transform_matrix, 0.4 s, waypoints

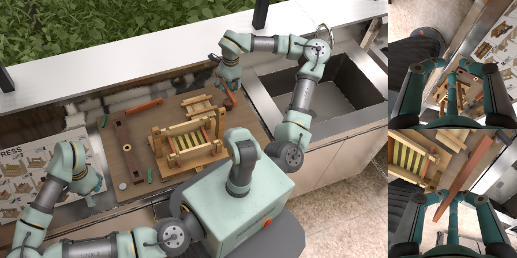R 428 -315 295, 0 -3 -100, -27 -96 3, 8, tips 0 -17 146, 8 7 144, -6 7 144. L 330 337 306, -1 0 -100, 71 71 0, 31, tips 0 24 147, 20 -12 147, -20 -12 147. Base. Camera -245 350 1352, 46 -34 -82, -59 -81 0
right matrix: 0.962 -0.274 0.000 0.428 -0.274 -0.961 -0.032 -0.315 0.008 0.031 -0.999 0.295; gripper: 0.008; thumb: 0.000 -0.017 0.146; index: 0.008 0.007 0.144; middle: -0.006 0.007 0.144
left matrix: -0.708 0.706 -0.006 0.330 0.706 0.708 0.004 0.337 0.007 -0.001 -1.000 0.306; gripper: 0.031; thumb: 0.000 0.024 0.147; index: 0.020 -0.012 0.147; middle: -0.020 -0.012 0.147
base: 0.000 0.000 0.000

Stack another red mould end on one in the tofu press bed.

right matrix: 0.959 -0.283 -0.001 0.402 -0.282 -0.958 -0.051 -0.207 0.013 0.050 -0.999 0.291; gripper: 0.000; thumb: 0.000 -0.008 0.142; index: 0.004 0.002 0.141; middle: -0.003 0.001 0.141
left matrix: -0.708 0.706 -0.006 0.330 0.706 0.708 0.004 0.338 0.007 -0.001 -1.000 0.306; index: 0.020 -0.011 0.146
